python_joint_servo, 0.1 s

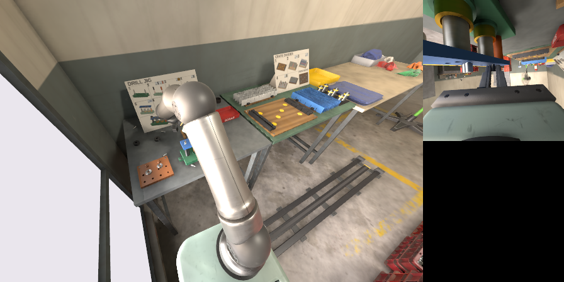R joints -11 36 1 92 -45 96 -39, 509 -60 121, -35 -79 -50, 91 -41 1, 10. Torso joints 406. Base. Head -22 46. Camera 7 120 599, 64 -26 -72, -37 -93 0
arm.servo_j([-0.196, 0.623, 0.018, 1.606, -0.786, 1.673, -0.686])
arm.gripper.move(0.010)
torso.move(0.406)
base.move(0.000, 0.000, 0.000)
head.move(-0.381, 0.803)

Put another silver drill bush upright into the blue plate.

arm.gripper.move(0.025)
head.move(-0.379, 0.803)
